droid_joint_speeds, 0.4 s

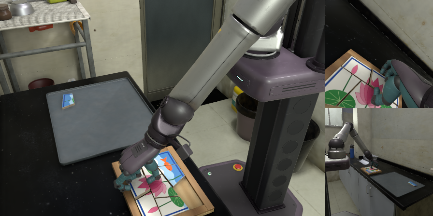R joints -62 60 -34 107 -27 -10 71, 500 249 23, -2 -3 -100, 99 11 -3, 26, tips 16 18 107, 17 75 108, 6 45 62, -10 43 56, -22 42 51. Torso joints 680. Base. Camera 577 775 623, -22 -80 -56, -96 27 -1

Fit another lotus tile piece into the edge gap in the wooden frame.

[-0.01, 0.01, 0.00, 0.00, 0.01, -0.01, 0.00, 0.73, -0.002, -0.020, 0.005, -0.003, 0.021, 0.005, 0.000, 0.000, 0.000, 0.000, 0.000, 0.000, 0.000, 0.000, 0.000, 0.000, 0.000, 0.000, 0.000]
